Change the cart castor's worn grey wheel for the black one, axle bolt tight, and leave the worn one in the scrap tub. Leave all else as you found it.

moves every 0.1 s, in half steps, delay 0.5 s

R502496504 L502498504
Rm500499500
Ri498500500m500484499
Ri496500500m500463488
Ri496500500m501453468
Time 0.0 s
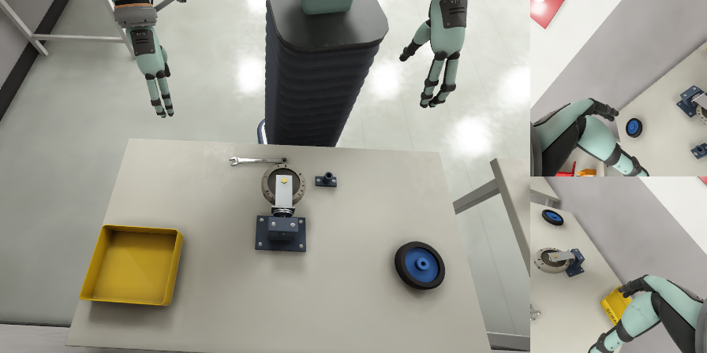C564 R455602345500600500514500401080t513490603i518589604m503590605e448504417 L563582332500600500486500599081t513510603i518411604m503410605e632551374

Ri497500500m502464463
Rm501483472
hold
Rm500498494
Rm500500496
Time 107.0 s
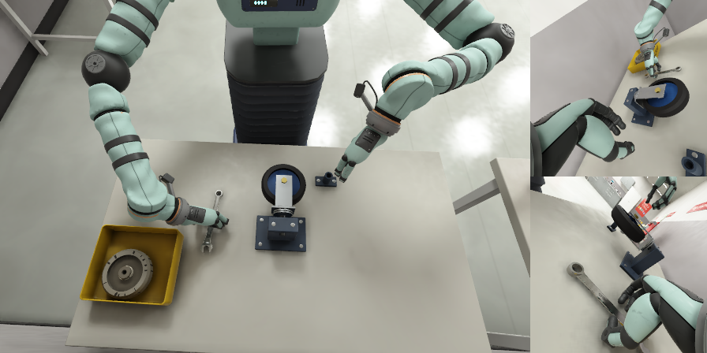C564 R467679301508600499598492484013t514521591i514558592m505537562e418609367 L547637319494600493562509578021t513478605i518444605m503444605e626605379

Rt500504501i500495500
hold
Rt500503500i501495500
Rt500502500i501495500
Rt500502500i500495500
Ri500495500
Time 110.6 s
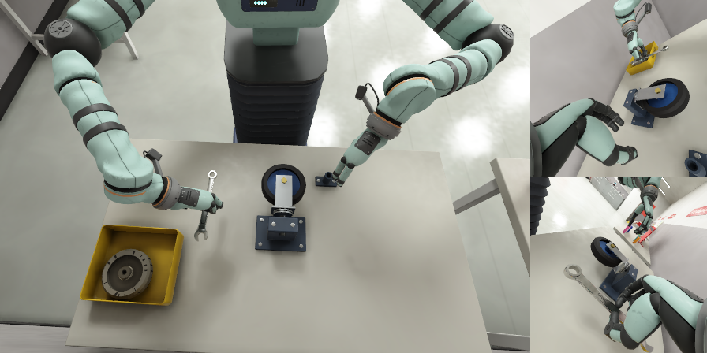C564 R469650303504600502599496486003t515527590i516548592m505538554e411590366 L546637318494600493565510575037t513485605i518436605m503436605e625605379

R579498570506494504500e537484479 L498496496500506500500
R579498570506496504500 L498496496498506501500
R577502571506496504500 L498498495498506501500
R571510567505496502500 L498498495500506500500
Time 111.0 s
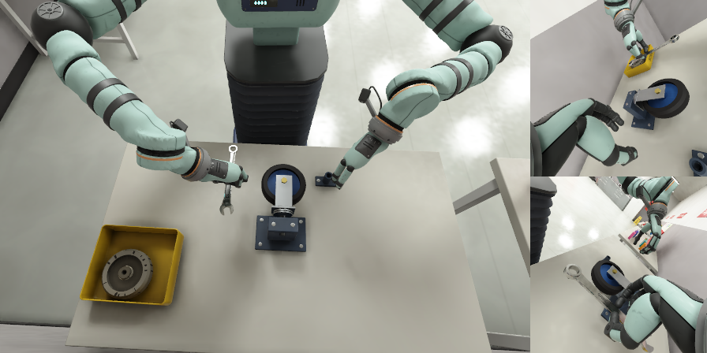C564 R484643317498600507599502490003t515527590i516548592m505538554e412583365 L546636316493600493569510571037t513485605i518436605m503436605e624605378

R549528546503496501500 L498496495500506500500
R524540524 L498496495500506500500
R507528510
R500508504500500500500
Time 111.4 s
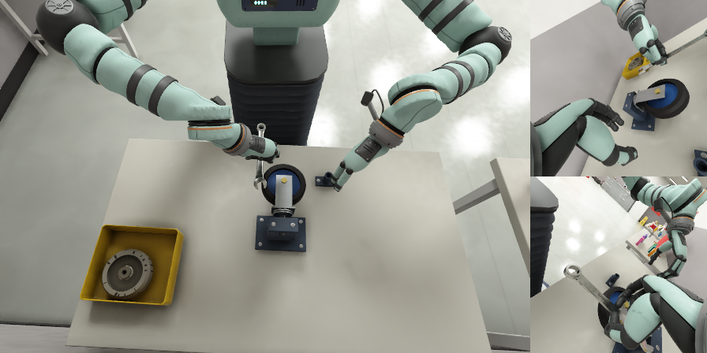C564 R502643332495599511600506493003t515527590i516548592m505538554e420579361 L545637314493600493573510568037t513485605i518436605m503436605e623605377

hold
hold
hold
hold
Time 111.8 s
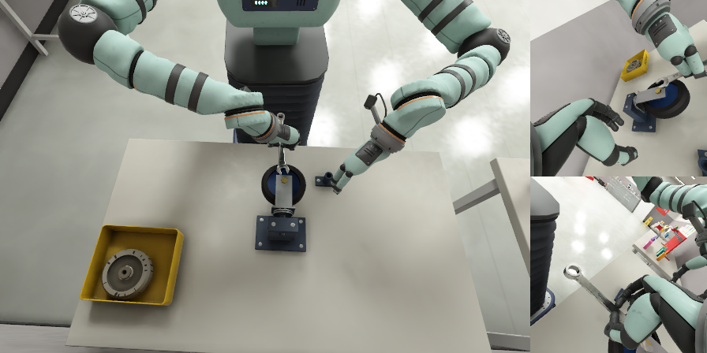C564 R514649342493599513600508496003t515527590i516548592m505538554e428581357 L545637313492600494576510565037t513485605i518436605m503436605e622605376

hold
hold
hold
R496502500500506489500 L493498538500508500500
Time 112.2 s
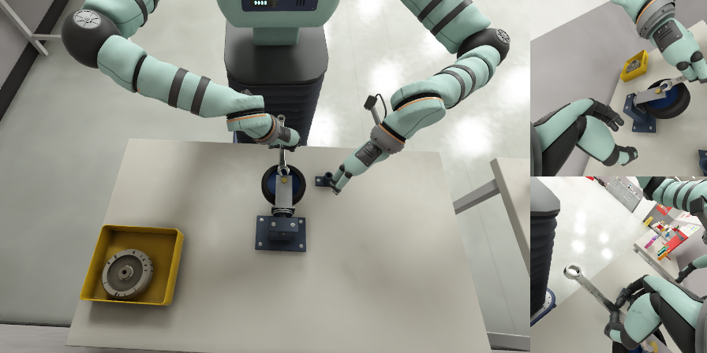C564 R514651342493599513600508496003t515527590i516548592m505538554e428581357 L545637313492600494576510564037t513485605i518436605m503436605e622605376

R495506498498510481500 L488498577500518500500
R497504497499506487500 L486496596499520498500
R500502496500502496500 L484496601500522500500
R503500492 L484498601501522502500
R503498492 L484498601500522500500
R502498490500500500500 L482498602502524499500
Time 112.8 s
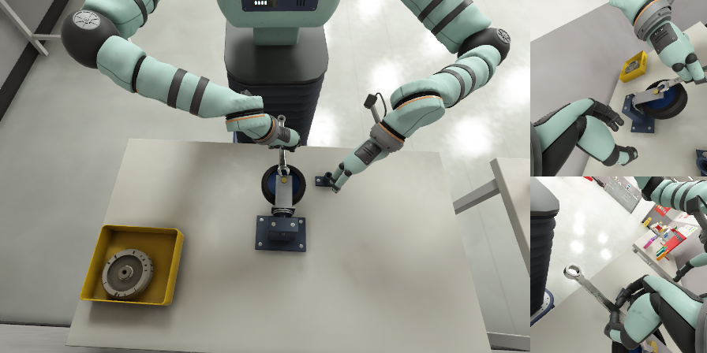C564 R514651341496599513600505494003t515527590i516548592m505538554e427583357 L544637316492600494577510563037t513485605i518436605m503436605e623606377

R501498488502500499500 L477500602502524499500
R502496490 L459502590502526499500
R500496491t501506498m500500499 L439506571503528501500e465534470
L420512536501528502500
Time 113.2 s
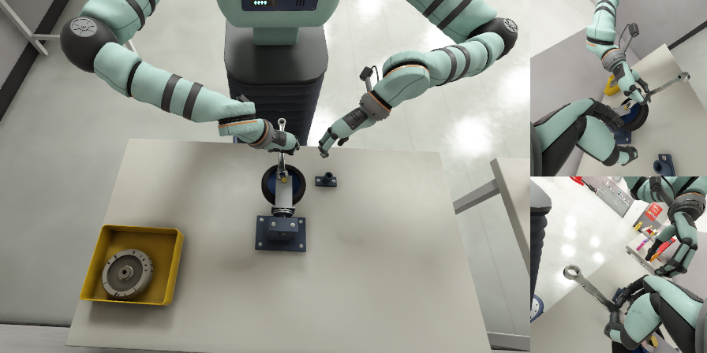C564 R514653340502599513600499491003t515527590i516548592m505538554e425586358 L541637337491599494586510550037t513485605i518436605m503436605e630605384

L409518503500524500500
L422530486500518500500
L444540483500512500500
R502496504501500502500 L473540488500506500500
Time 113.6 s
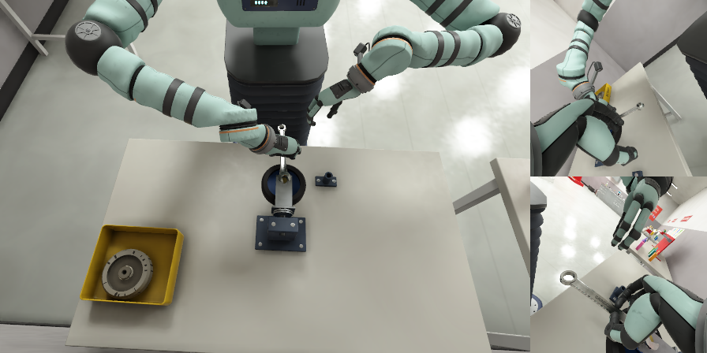C564 R515653337502599514600499491003t514527590i516547592m505538554e426587358 L536637358491600496594510533037t513485605i518436605m503436605e631605386

L492534492
L501518497
R501496502
hold
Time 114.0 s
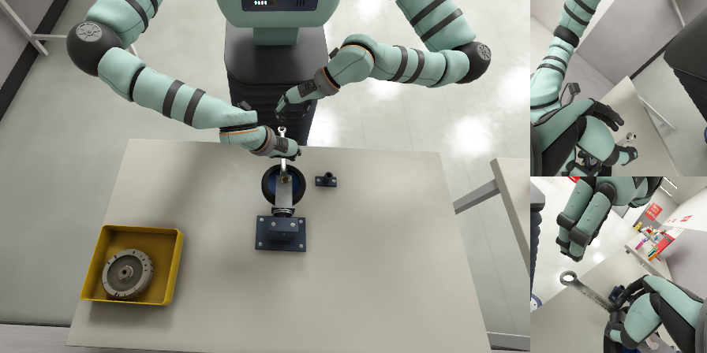C564 R514653336502599514600499491003t514527591i516547592m505538553e426587358 L518642361490600498598510516037t513485605i518436605m503436605e616614375

hold
L498506501
Rt502506497 L496512500
L496514500
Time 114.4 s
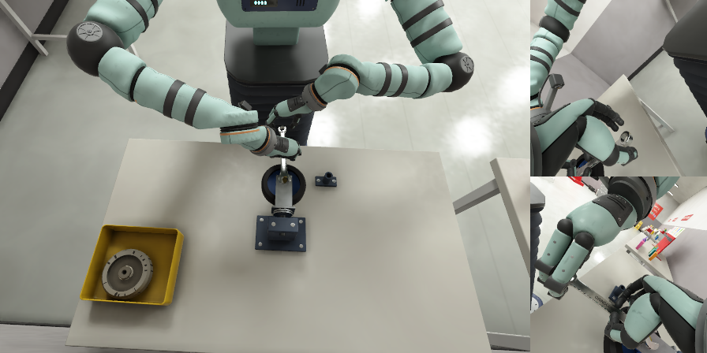C564 R515653337502599514600500491003t514527591i516547592m505538553e427587357 L515650359490600499599510513037t513485605i518436605m503436605e613619375

L496512500
L498506501
hold
hold
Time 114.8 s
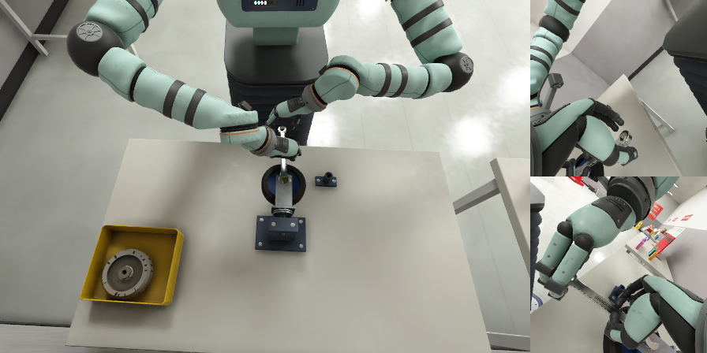C564 R515653336502599515600500491003t514527591i516547592m505538553e427587357 L515651358490600499599510513037t513485605i518436605m503436605e612620375

hold
hold
hold
hold
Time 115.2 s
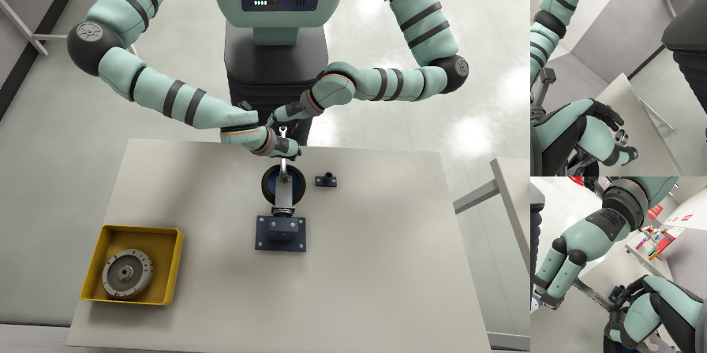C564 R515653336502599515600500491003t515527591i516547592m505538553e427587357 L514654358490600499599510513037t513485605i518436605m503436605e612622376

L501496502
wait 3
Lt500494500i500504500m500505500
hold
Ri500496499 Lt500494500i500504500
Lt500495500i500504500m500505500
Lt500495500i500504500m500505500
Lt500496500i500504500
Lt500496500i500504500m500505500
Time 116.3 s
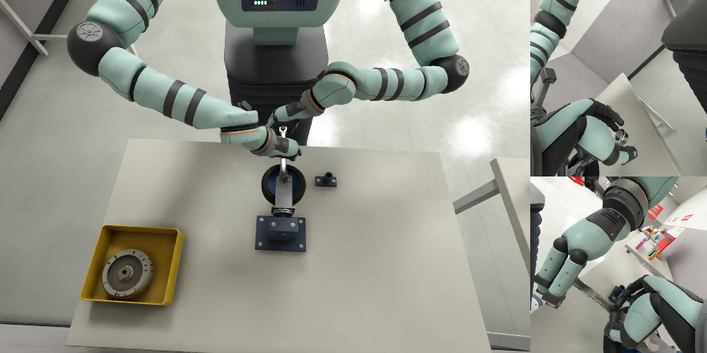C564 R515653336502599515600500491003t515527591i516547592m505538553e427587357 L514653358490600499599510513036t513485605i518436605m503436605e612622376

Lt500495500i500504500m500505500
Lt500495500i500504500m500505500
Lt500495500i500504500m500505500
Lt500500499i500504500m500505500
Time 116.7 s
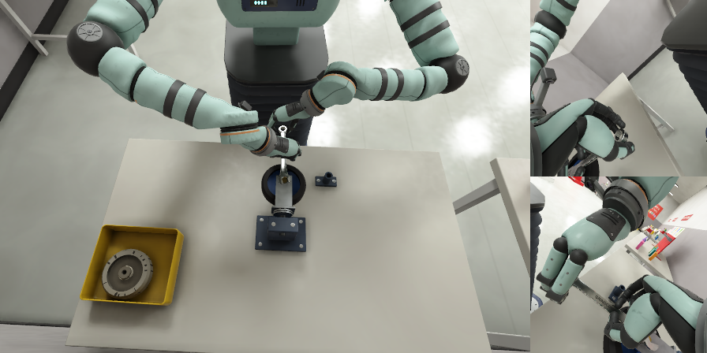C564 R515653336502599515600500491003t515527591i516548593m505538553e427587357 L514653358490600499599510513021t513477605i518442605m503444605e612622376

Li500501500m500505500
Li500499500m500506500
Lm500506500
Lt500498500i500502500m500501499
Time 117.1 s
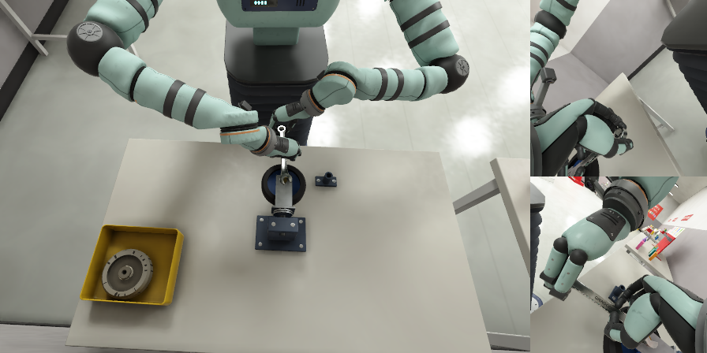C564 R515653336502599515600500492003t515527591i516548593m505538553e427587357 L514653358490600499599510513012t513473605i518447605m503449605e612622376

Lt500496499i500504499m500500498
hold
Lt500496499i500503499m500501499
hold
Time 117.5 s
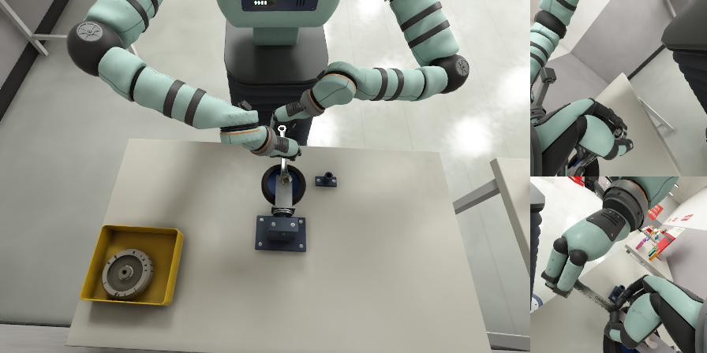C564 R515652336502599515600500492003t515527591i516548593m505538553e427587357 L514654358490600499599510513010t513474604i518448605m503454606e612622376

hold
R499496507502502499500e500494500 L499492507503502501500
R497494512506504499500 L499488513504504500500
R496494515506506499500 L500488515506506499500
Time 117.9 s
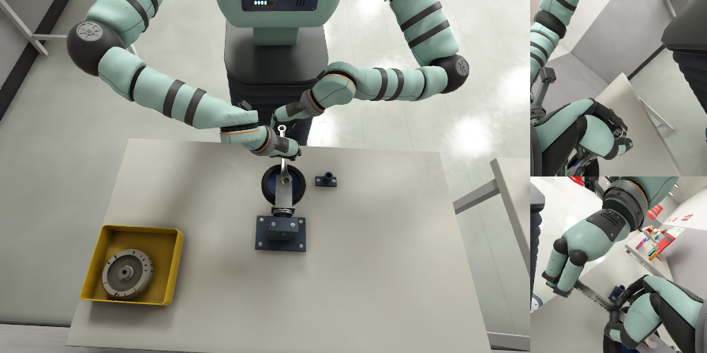C564 R515652336502599515600500492003t515527590i516548593m505538553e427587357 L514654358490600499599510513007t513472604i518450605m503454605e612622376

R497494517506506499500 L500488515507506501500
R496494515507504501500 L500488515507506501500
R497496512507504501500 L501490513506504499500
R500500509506504499500 L501494506506502499500t501497500
R500502504 L499498503504502500500t500498500
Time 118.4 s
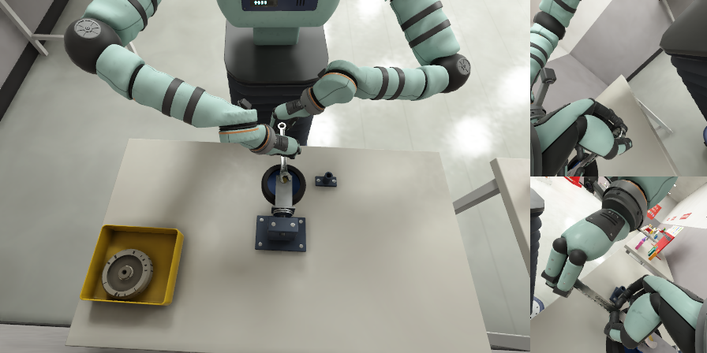C564 R514652338502598517599500489003t515527590i516548593m505538553e427586358 L514652359490600501599510512007t513472604i518451605m503455605e612621376

R499502503502500499500
hold
Lm500501500
hold
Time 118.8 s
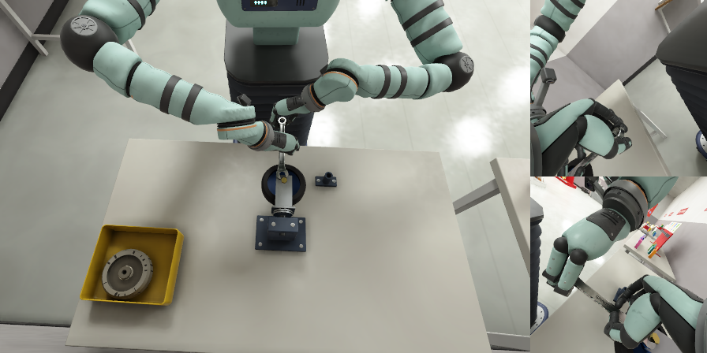C564 R514651341503597522599500486003t515527590i515548593m505538553e425585358 L514651362490599507599509509005t513471604i518451605m503455605e612619375

hold
R501498497 L501496497t500497499
R502498495 L502496495
R501500493500502500500 L503496492e497504499
R501500493 L502498490i500502500e497504499
R502500490 L502498490t500498500e497500499
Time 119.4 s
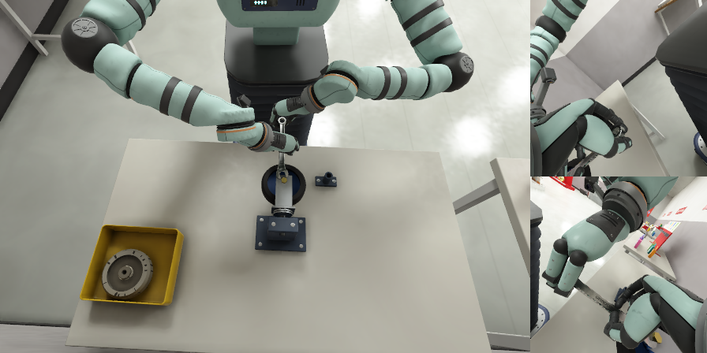C564 R514652341503597524599500485003t515527590i515548593m505538553e425586358 L514651362490599508599509508004t513471604i518451605m503456605e612619375

R502498490 L501496493
R502498495 L500496496
R501498497 L501496497t500497499m500501500
hold
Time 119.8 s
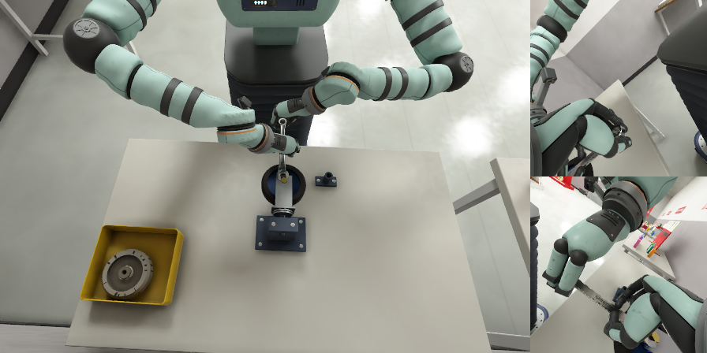C564 R514652339504597524599500485003t516527590i516548593m505538553e426586358 L515651361490599508599509508004t513470604i518451605m503456604e612619375

Ri501495497
hold
hold
Rt500503499i500497499
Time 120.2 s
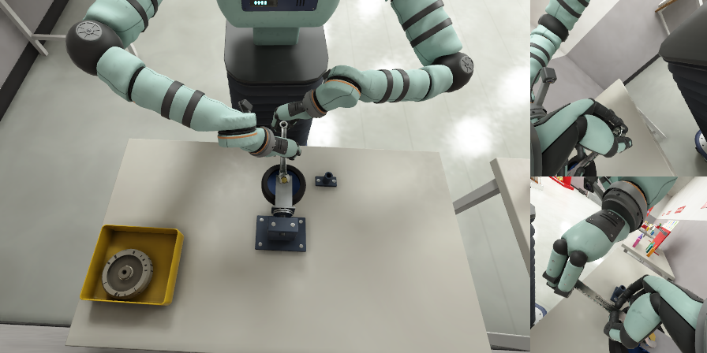C564 R514652337504597524599500485003t516527590i516548593m505538553e427587357 L515651359490599508599509508004t513471604i518452605m503456604e612619374

Rt499500500i499500500
Rt500499500i500501500
R500500500t500498500i500502500
Rt500497500i500503500
R499498503t500496500i500503500
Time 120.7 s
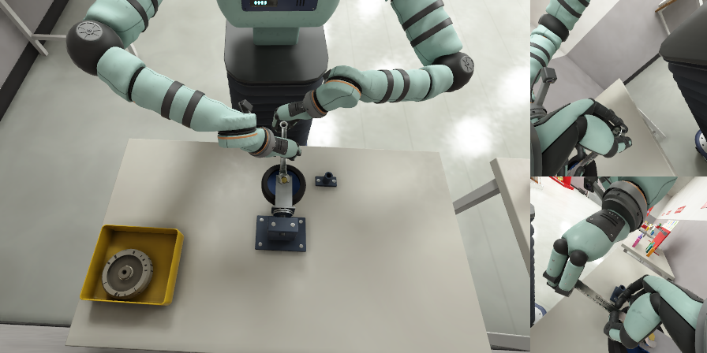C564 R514652337504597524599500485003t516527590i516548593m505538553e427587357 L515651359490599508599509508003t513470604i518451605m503457604e612619374

Rt499493501i499509499m500499504
Rt499496500i499507499m500500505 Li499503499
Rt499499500m500500505
Rm500500505
Rm500500504 L500498500
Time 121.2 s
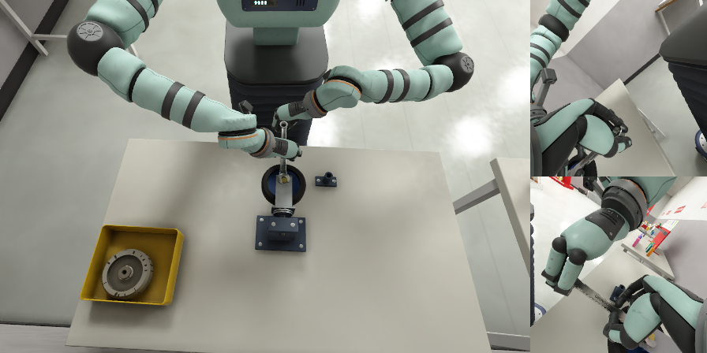C564 R515652337504597524599500485006t516525590i515550593m505538553e427587357 L515651358490599508599509508003t513470604i518451605m503457604e612619374

Rm500499504
R499498503495496498500
R499498503487492490500
R499498503481488487500
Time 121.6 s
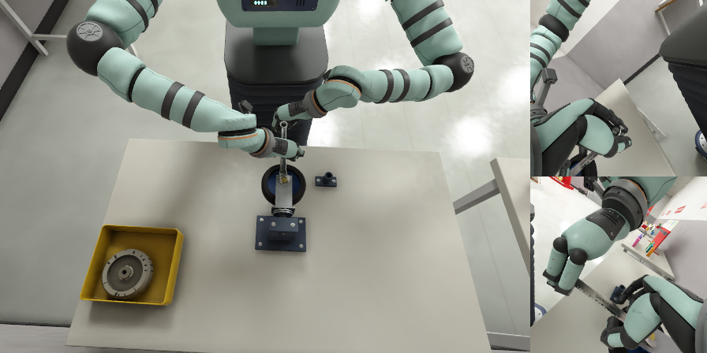C564 R514652337504597524599500485015t515520591i515557592m505537557e427587357 L515651359490599508599509508003t513470604i518452605m503457604e612619374

R500500504480486485500
R502498504486490489500
R499498503493496494500
hold
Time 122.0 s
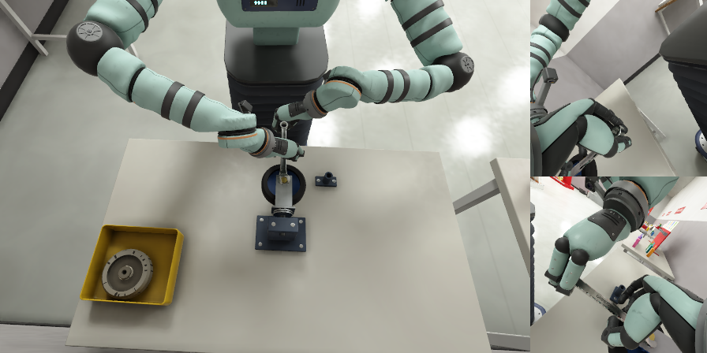C564 R514652337504597522599499486013t514521590i514558592m505536562e426587358 L515651358490599508599509508002t513470604i517452605m503457604e612619374

R501498502
hold
hold
R501494502t500503500i500497500
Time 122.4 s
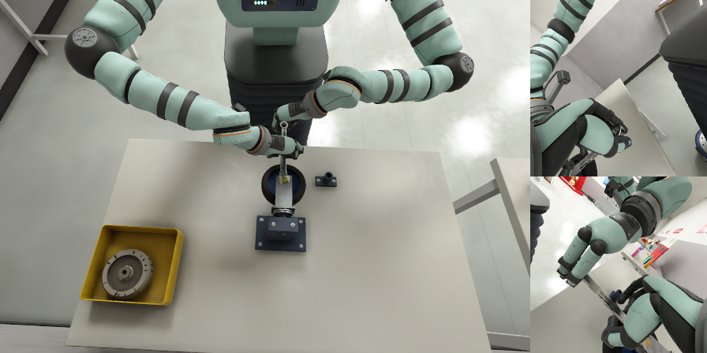C564 R515652337512599510599488495013t514521590i514558592m505536562e423591360 L515651358490599508599509508002t513469604i517452605m503457604e612619374

R502494504t500505500i500495500
Ri500495500
Ri501495500
R501496502t500497500i501495500 Lt499498500i500501500
Ri501495500
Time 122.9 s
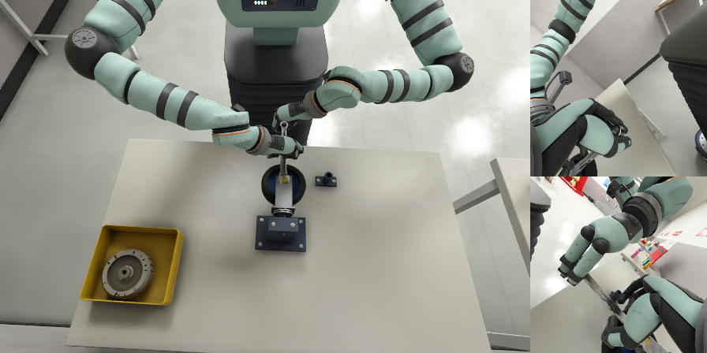C564 R515653337513599509599488496013t514521590i514558592m505536562e422592360 L515651358490599508599509508002t513469604i517452605m503457604e612619374

Ri501495500
Ri501494500 Lt499497499i500502499m500501500
Ri500495500 Li500503499
Rt500501500i500499499
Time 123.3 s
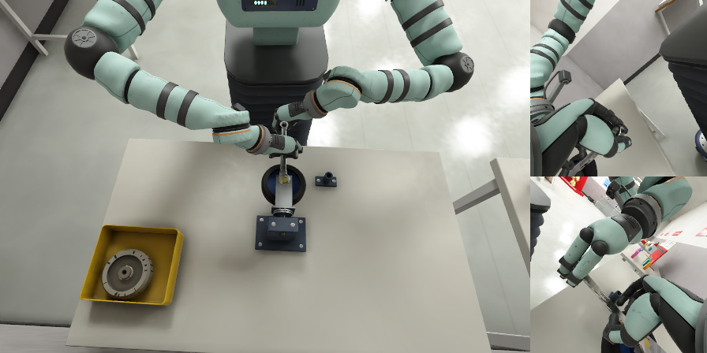C564 R515652337513599509599488495007t514525591i515553592m505536562e422592360 L515651358490599508599509508002t513469604i517453605m503457604e612619374

Rt500504499i500497497m500500498
Rt500505499m500500497
Rt501505498i501495497
Rm500500497
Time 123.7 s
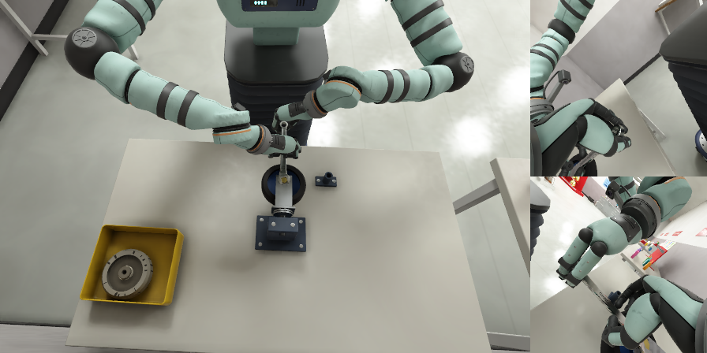C564 R515652337513599509599488495007t514522591i516548592m505536562e422591360 L515651358490599508599509508002t512469604i517452605m503457604e612619374

Rt500503499m500500497
R499498503i501495498
Rm500500497
hold
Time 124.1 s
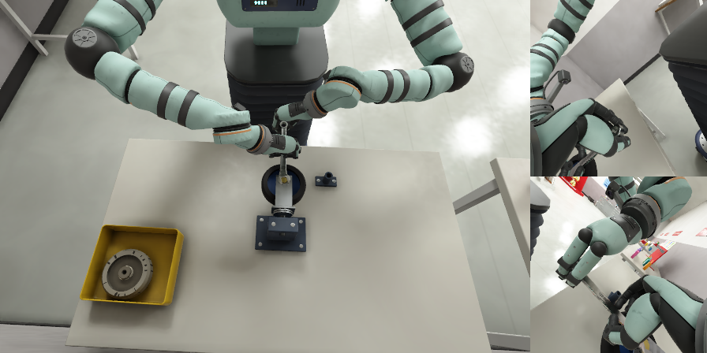C564 R515652337513599509599488496004t514524590i516546592m505536561e422591360 L515651358490599508599509508001t512468604i517452605m503458604e612619374

L499496503
Lt500498500i500502500
Lt500499500i500501500
Lt500500499i500500499
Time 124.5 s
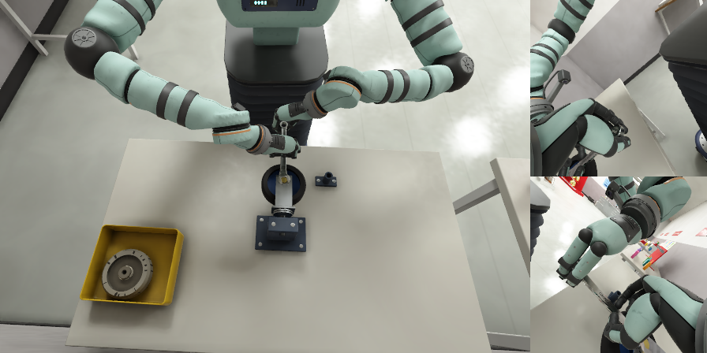C564 R515652337513599509599488495003t515526590i516547592m505536557e422591360 L515651358490599508599509508001t512469604i517453605m503458604e612619374

Lt500501500i500499500m500499500
Lt500502500i500498500m500497500
Lt500503500i500497500m500496500
Lt500505500i500495500m500494500
Lt501511500i500489500m500486501
Lt501514501i500485500m500483501
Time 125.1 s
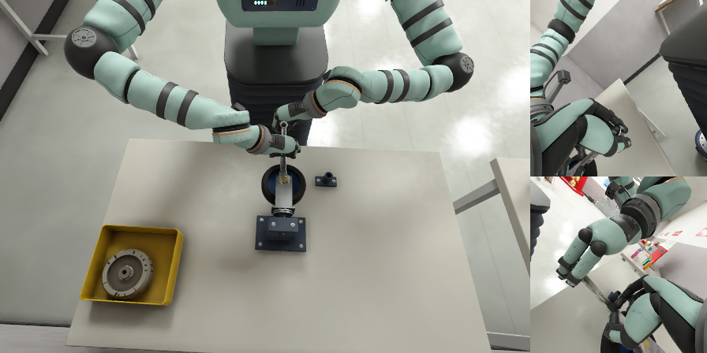C564 R515652337513599509599488495003t515526590i516547592m505536555e422591360 L515651358490599508599509508002t512470604i518452605m503458604e612619374

Lt501510500i500490500m500486500
Lm500492500
Lt500502500
hold
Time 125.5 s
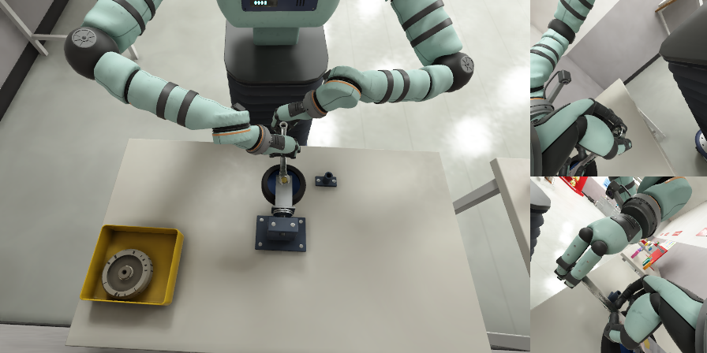C564 R515652337513599509599488495003t515526590i516547593m505536555e422592360 L515651358490599508599509508009t512473604i518448605m503454604e612619374

hold
hold
hold
L505494507491494500500
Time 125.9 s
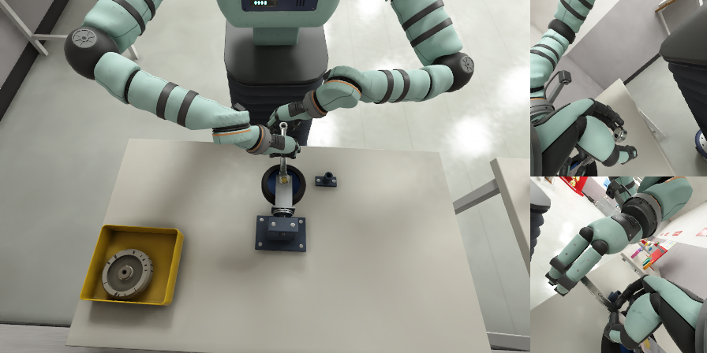C564 R515652337513599509599488495003t515526591i516546593m505536555e422592360 L515651358490599508599509508036t513485604i518436605m503437605e612619374

R501496502500502500500 L510490509482488499500
R505496502500508500500 L522492506487500499500
R510496502500514500500 L530496500496518500500
R512498501500520500500 L533496496500522500500
R513496501500526500500i501493496m500501499e516462491 L534496494500516500500
R515496500498528501500e519458489 L536498493500510500500
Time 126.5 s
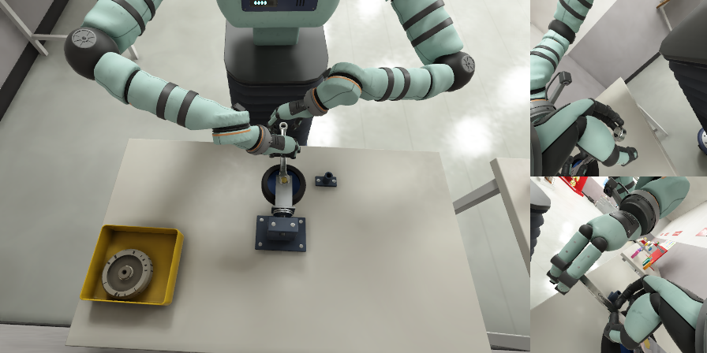C564 R515652337513599509599488495003t515526591i516546593m505536555e422592360 L516650359490599503599510511037t512486605i518436605m503436605e613619375

R517498499498526501500e522468490 L536498493i500501500
R516498497500526500500i500494496m500501498e521484493 L535498489i500502500
R516496497502526499500 L536498486m500503499
R514498498500524500500 L535498485500508500500
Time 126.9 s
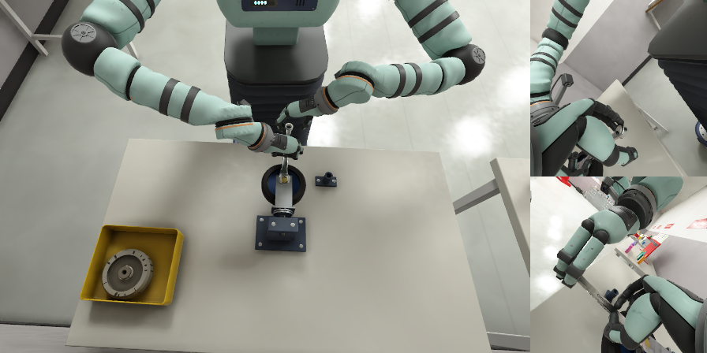C564 R517652337514599508598488485003t515525591i516546593m505536555e423589359 L521650358490600500599510501038t512486605i518436605m503436605e618616378

R512498497500522500500 L533500481500516500500m500505499
R510498498500516500500 L531500482499518498500i500503500m500507499
R506498499500508500500 L526498484499518498500
L515498489i499505500m500509499
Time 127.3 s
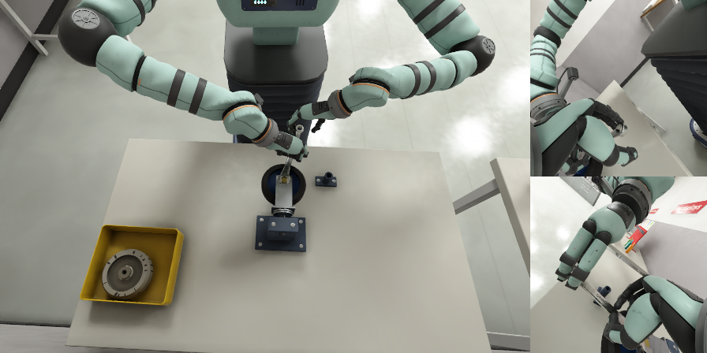C564 R520652336515599504592488463004t515525591i516546592m505538553e427581357 L530650356490599501599510497039t512486605i518435605m503433606e623614381

Lm499510498
Li499507499m499512498
Li499508499m499513497
Li499509499m499514497
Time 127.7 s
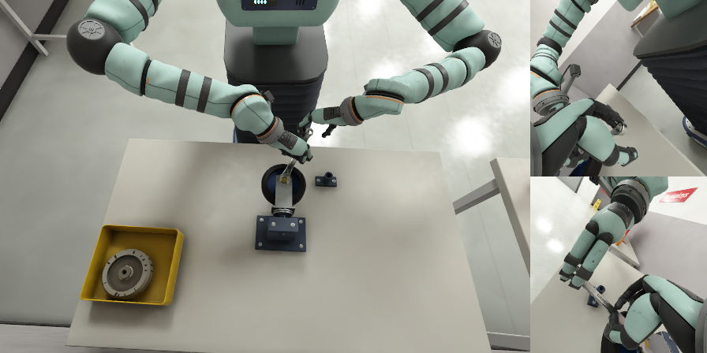C564 R523652335515599503586488451004t515525591i515546593m505538553e428586357 L536650353490599502598510485041t512486605i518433606m504431606e625612382

R499498503500502500500 L508500494499500498500m499515497
R501498502500504500500 L512498493499502498500i498509499m499516496
Li498510499
Li498511498m499518495
R501498502 Li499511498
Li499512498m500519495
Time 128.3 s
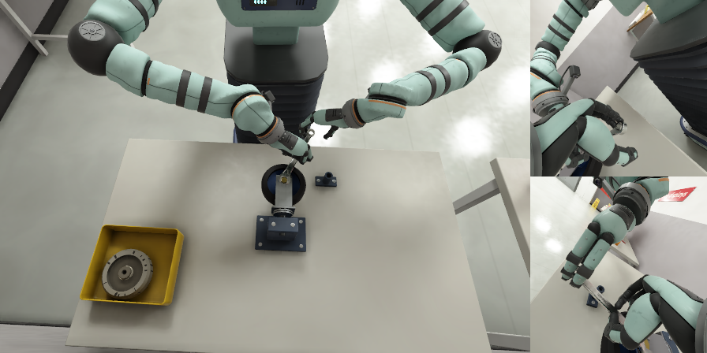C564 R523652334516599502586488451004t515525591i515547593m505538553e428587357 L537650352490599503598510481041t512486605i518433606m504431606e625611382

L507500495m500520494
R499498503501498502500 L487500506499484498500i499512498
L472502515499470498500m500520494
L477500512500478500500
R499498503500498500500 L492492508i500498501m501509497
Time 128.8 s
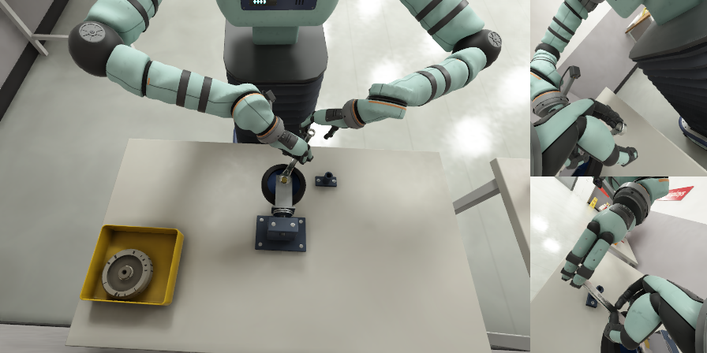C564 R523652334516599502585487449004t515526591i515547593m505538553e428587357 L537649352490599503597510479041t512486605i517433605m503431606e625611382

L501468508500496500500i501493502m501504499
R497498503500496500500 L509446511500496500500i501492501m501501499
R497496508500492500500 L525446511500488500500i501494501m500495502
R496496511500492500500 L542458506501478497500m500489503
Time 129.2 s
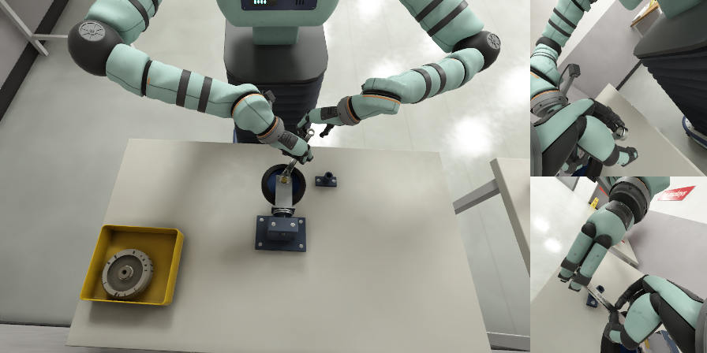C564 R523652334516599503586488450004t515525591i515546592m505538553e428587357 L533650353491600502599509489030t512486605i517443604m503443603e624612381

R500496515 L556474504501470497500m500489503
R502494519 L563486505502466499500m500492502
R503492521 L564490502501464497500
R503490521 L560490497503462497500
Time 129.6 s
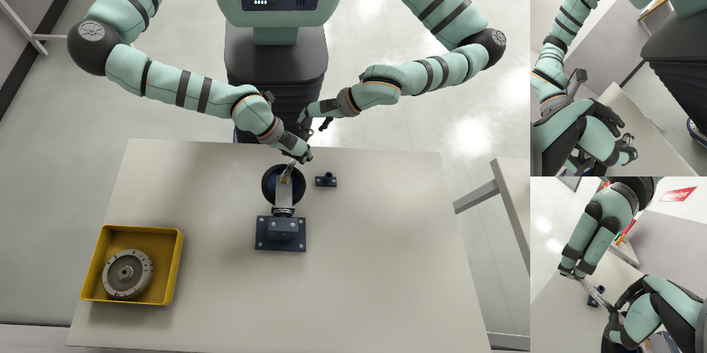C564 R523652335516599503586488451004t515525591i515546592m505538553e427586357 L533646355490600501599510494028t512486605i517440605m504449601e626608381

R499480513499514503500 L552488490503462497500
R496468506499528503500 L544484481501464497500
R487470506499534503500 L535480471501464497500
R480478509500536504500 L529478466503464497500
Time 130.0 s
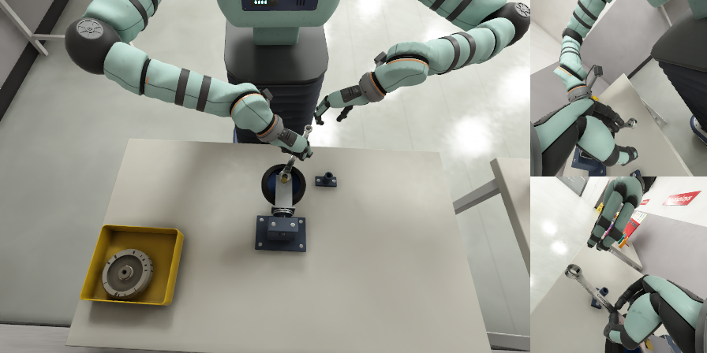C564 R523652337516599504588488455004t515525591i515546592m505538553e427586357 L545638355491600500598509515036t512486605i518436606m504438605e636599391

R474484511500536504500 L520474456502464495500
R470490511499536503500 L512470449500464496500
R467494510499534503500e492494501 L506468445501464497500
R465494511500534504500e497492499 L503468442501464497500
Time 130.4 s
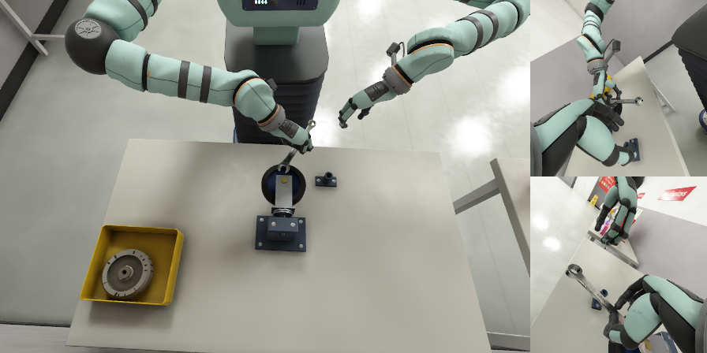C564 R523648340514599502583489446004t515525591i515546592m505538553e426586358 L557636353493600499590506542037t512486605i518436606m504436605e643590401

R466494513500536504500e502498499 L502468440500462496500
R466494513499536503500 L503466442500462496500
R464498514500534504500 L502466445499466498500
R463502514500534504500 L502472451499470498500
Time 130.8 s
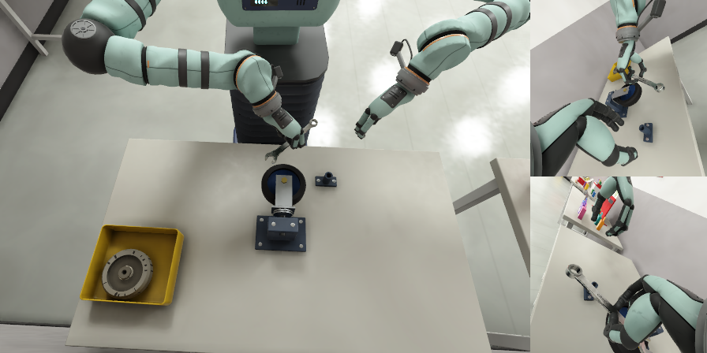C564 R518645342512599498565491425004t515525591i515546592m505538553e424587359 L562631343496600500575503566037t512486605i518436606m504436605e642586400

R463506514500536504500 L500482471499480498500
R464514514500536504500
R465530515500536504500t498503498
R467548515502534504500
